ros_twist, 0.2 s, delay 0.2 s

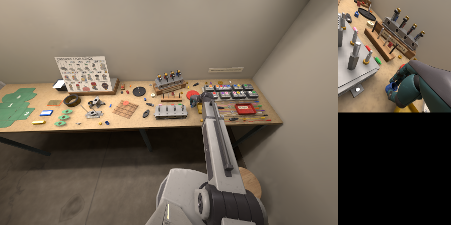R 690 217 898, -1 1 -100, 75 66 -1, 16, tips 15 32 122, 24 62 123, 5 63 122, -9 29 70, -17 31 60. Base. Camera 22 196 1678, 54 19 -82, 34 -94 0

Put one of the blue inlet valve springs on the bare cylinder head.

twist: {linear: {x: -0.029, y: 0.034, z: 0.215}, angular: {x: 0.03, y: 0.01, z: 0.66}}
gripper: {position: 0.001}
thumb: {thumb_x: 0.000, thumb_y: 0.000, thumb_z: 0.000}
index: {index_x: 0.000, index_y: 0.000, index_z: 0.000}
middle: {middle_x: 0.000, middle_y: 0.000, middle_z: 0.000}
ring: {ring_x: 0.000, ring_y: 0.004, ring_z: -0.005}
little: {little_x: -0.003, little_y: -0.001, little_z: -0.009}
cmd_vel: {linear: {x: 0.000, y: 0.000}, angular: {z: 0.00}}
